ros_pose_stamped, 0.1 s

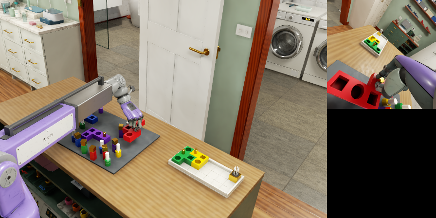R 705 234 121, -1 0 -100, 19 -98 0, 7, tips 15 32 121, 23 53 121, 6 56 122, -9 29 69, -16 30 59. Base. Camera 9 -794 982, 55 66 -52, 78 -62 5
pose: {position: {x: 0.7051, y: 0.2340, z: 0.1215}, orientation: {x: -0.996, y: -0.093, z: 0.003, w: 0.000}}
gripper: {position: 0.0071}
thumb: {thumb_x: 0.0150, thumb_y: 0.0324, thumb_z: 0.1212}
index: {index_x: 0.0229, index_y: 0.0530, index_z: 0.1207}
middle: {middle_x: 0.0064, middle_y: 0.0560, middle_z: 0.1219}
ring: {ring_x: -0.0085, ring_y: 0.0287, ring_z: 0.0689}
little: {little_x: -0.0163, little_y: 0.0304, little_z: 0.0588}
base: {forward: 0.0000, left: 0.0000, turn_left: 0.000}

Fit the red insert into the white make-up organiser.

pose: {position: {x: 0.7053, y: 0.2336, z: 0.1379}, orientation: {x: -0.996, y: -0.093, z: 0.003, w: 0.000}}
gripper: {position: 0.0000}
thumb: {thumb_x: 0.0166, thumb_y: 0.0508, thumb_z: 0.1142}
index: {index_x: 0.0219, index_y: 0.0450, index_z: 0.1177}
middle: {middle_x: 0.0052, middle_y: 0.0474, middle_z: 0.1181}
ring: {ring_x: -0.0085, ring_y: 0.0287, ring_z: 0.0650}
little: {little_x: -0.0160, little_y: 0.0307, little_z: 0.0578}
base: {forward: 0.0000, left: -0.0001, turn_left: 0.000}
